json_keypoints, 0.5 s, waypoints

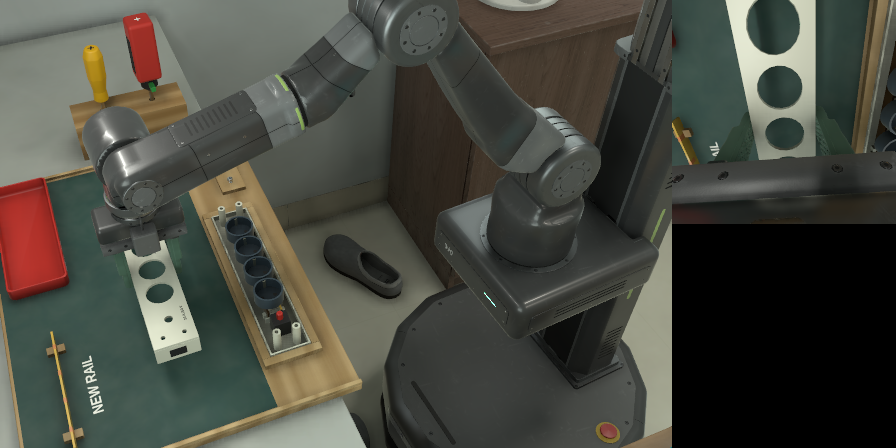R 682 -72 76, -1 0 -100, -100 8 1, 58. Camera 789 701 910, -32 -63 -71, -89 45 0
{"arm": {"points": [683.7, -72.1, 196.2, 721.2, -75.0, 75.8, 643.7, -69.0, 76.6]}}

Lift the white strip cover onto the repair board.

{"arm": {"points": [698.8, -74.3, 153.3, 732.6, -77.2, 33.3, 664.5, -72.0, 33.4]}}
